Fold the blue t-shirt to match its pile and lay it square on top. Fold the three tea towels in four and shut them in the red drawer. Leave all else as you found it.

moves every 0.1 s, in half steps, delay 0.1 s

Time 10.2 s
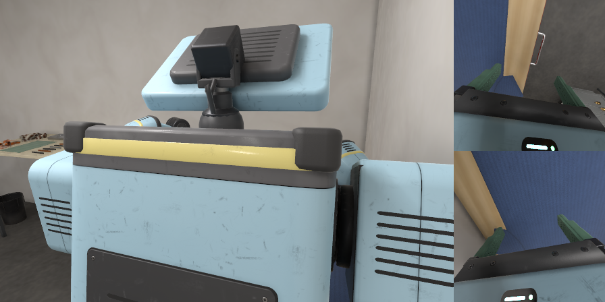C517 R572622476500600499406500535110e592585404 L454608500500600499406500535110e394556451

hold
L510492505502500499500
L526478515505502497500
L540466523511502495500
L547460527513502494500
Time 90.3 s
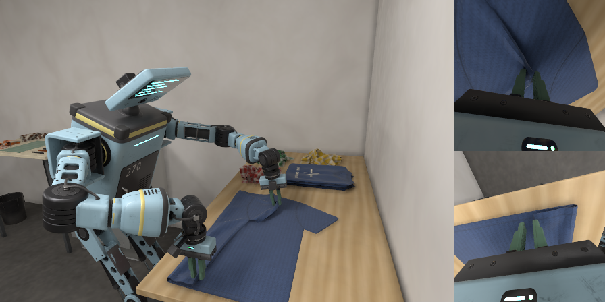C517 R471650428500600500406500533016e399578408 L547650534514599497597485483016e492585597

R527468495 L506466499496476500500
R531468493 L503464498494476501500
R533468492 L502462499489476502500
R537466491 L501460497487476501500
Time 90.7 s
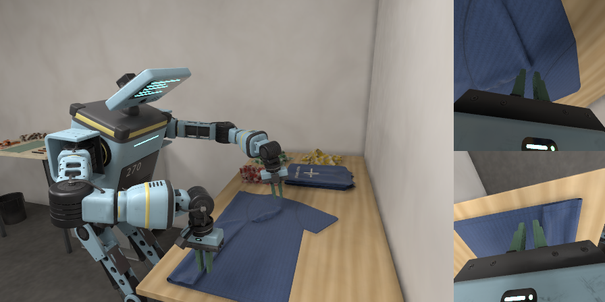C517 R478643426500600500406500533016e404576409 L548642534515599494599486502016e493580599

R540464489e533482515 L502458499485474502500
R544466487e538480519 L502456499482474504500
R544468487 L501460497482476504500
R526480493 L500474500488484503500
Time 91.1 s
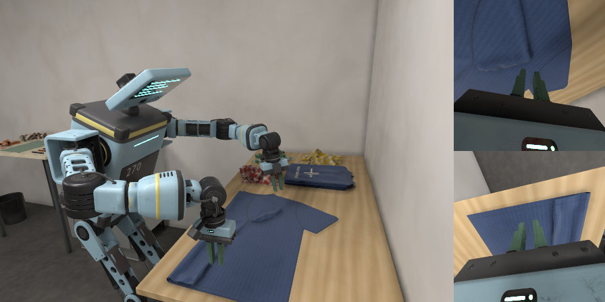C517 R488635424500600500406500533016e411573413 L548632534514598485597490523016e493578604

R508494498
hold
hold
B501500500
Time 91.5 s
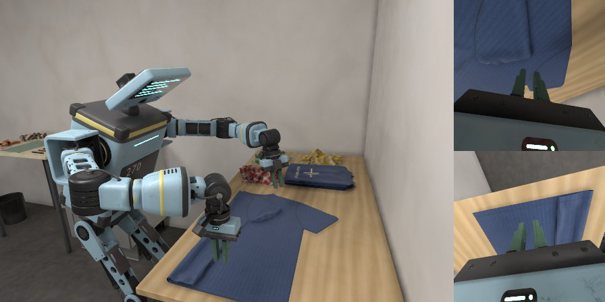C517 R488635423500600500406500533016e412572414 L548631534514598483596491526016e493578605

B509500500
B523500500
B538500500
L510508496 B549500500
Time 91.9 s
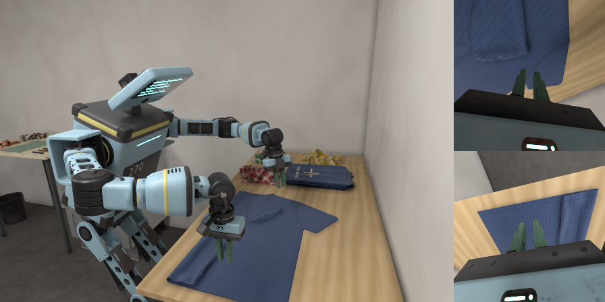C517 R496634420500600500406501533016e421572411 L556631531515597483596490526016e502578602

B554500500
B553500500
B547500500
B536500500
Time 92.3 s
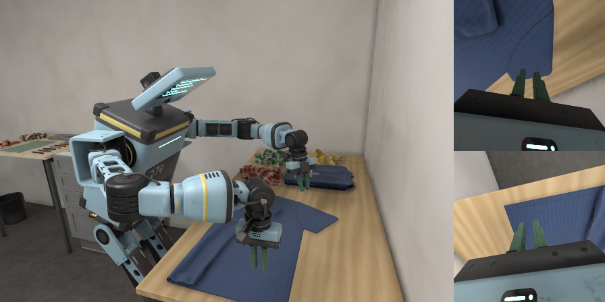C517 R519635412500600500406500533016e443572403 L579632523514598483596491526016e524578594

B521500500
R494496501
hold
hold
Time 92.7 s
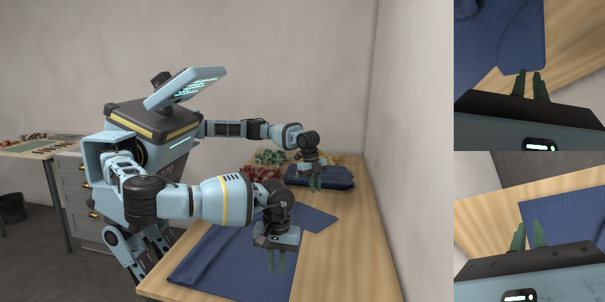C517 R524635411500600500406500533016e448572401 L583631521514598483596491525016e529578592

hold
hold
hold
hold
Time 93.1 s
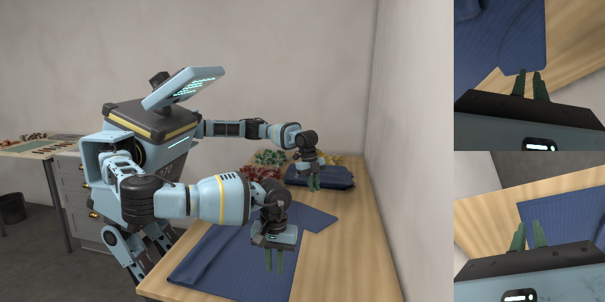C517 R524635411500600500406500533016e448572401 L583632521514598483596491526016e529578592

hold
hold
hold
R481500519500516500540 L471502513504490502540
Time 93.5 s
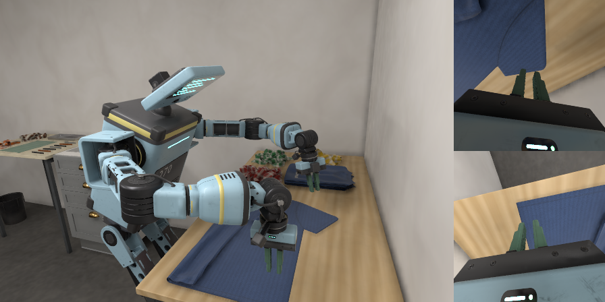C517 R524635411500600500406500533016e448572401 L583632521514598483596491526016e529578592

R460500538500530500540 L440504528506480506540
R453500545500534500540 L431504533507476507540
R453502545500536500540 L433506532508476509540
R455506542503536501540 L435508528506478510540e495496538
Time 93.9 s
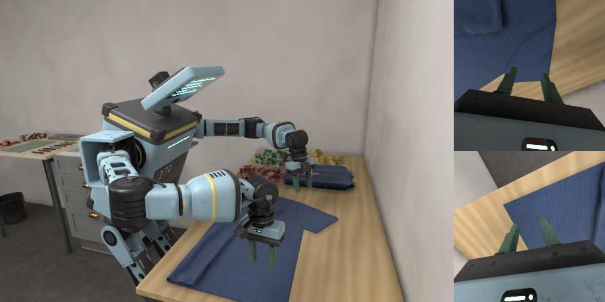C517 R514635420500600499417501555059e441573398 L569632528512599491591493541064e528578602

R457506540503534501540 L435508528505478509500
R460504541500532500527e480496491 L438506529505478509500
R460504541500534500500e484494493 L438508529505478509500
R460506541501534502500 L440510528505478509500
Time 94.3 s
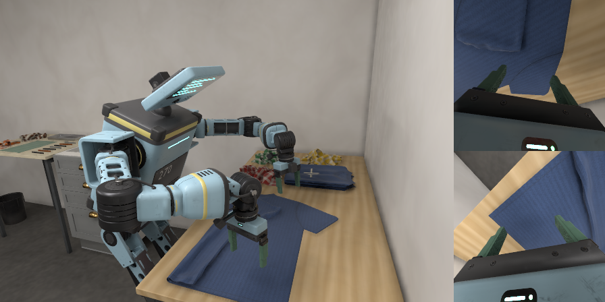C517 R505636429501600499434501575100e436572395 L555634534507600496583496555090e527578610

R459508537501532502500 L443512526502480508500
R461508536503532501500 L445510524501480506500
R462508537503532501500 L446510526501480506500
R463508539500532500500 L445512524501480506500
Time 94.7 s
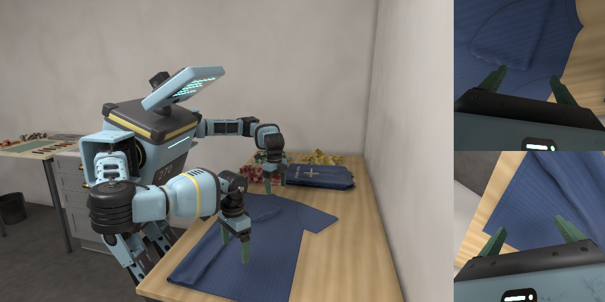C517 R497637436500600500452500588100e433573394 L544636539503600498575499566090e525579615

R465508538500530500500 L446512523503480505500
R465508535501530502500 L451510523502480503500e491498527
R465508535501532502500 L451512523499480503500
R465510535500532500500 L451512523499480503500
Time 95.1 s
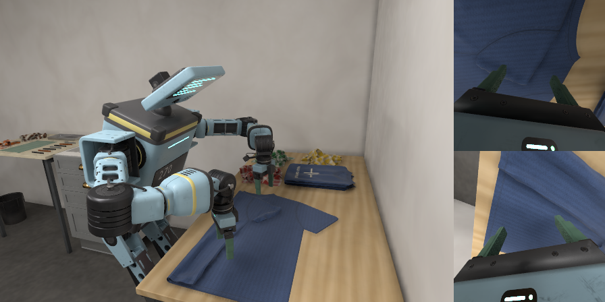C517 R490639445500600500474500597100e432575394 L533638545501600500563500577090e523581621

R465512535500532500500 L451514523501482502500
R465512538500534500500e507502503 L451512523500480500500
R463514539500534500500 L449514524500478500500
R463514539502536499500 L451518523501478502500
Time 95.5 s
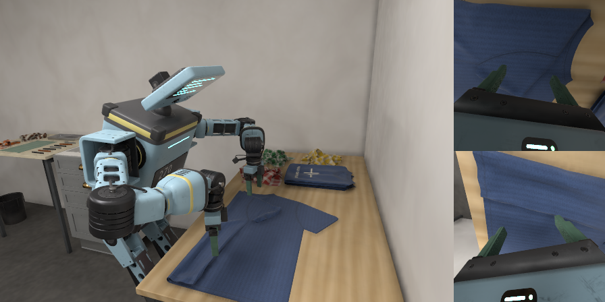C517 R482641453500600499500501600100e432576394 L522641550500600500551500586090e520582627

R465518538503536501500 L453518522501480502500
R470520535501532502500 L456518520500482500500
R473520528500526500500 L463520516500484500500
R480520521500518500500 L472520512498490501500
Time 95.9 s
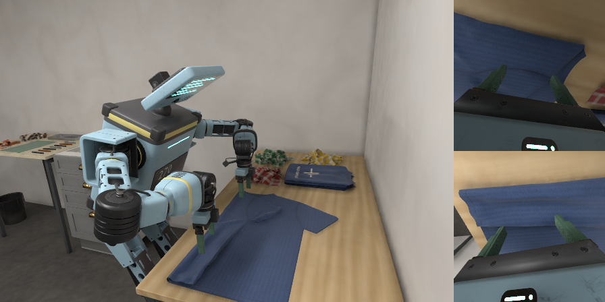C517 R473646462500600500527500596100e435580396 L511646555500600500536500593090e517586632

R487522513500512500500 L482520509498494501500
R493522507 L489520505500496500500
R497522502 L494522501
R500522500 L498524501
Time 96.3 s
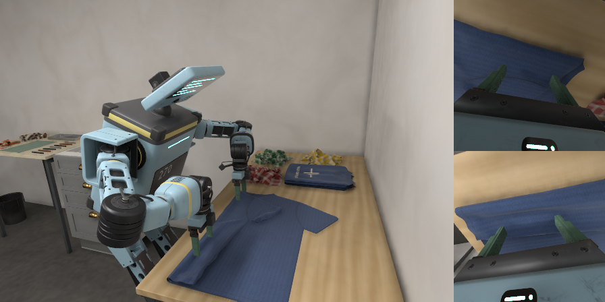C517 R472650464500600499532500595100e436583396 L508650557500600500532500595090e516588634

R498524501 L498524501
R500526500e501506502 L500524500e501504497
R499524498 L500524500
R500514500 L500516500
